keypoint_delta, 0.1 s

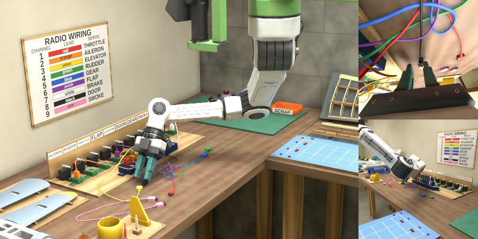R -144 723 1653, -26 83 -49, 88 0 -47, 28. Base. Camera 756, -1 31 95, 100 3 0

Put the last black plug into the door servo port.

R506491502503504507503504507
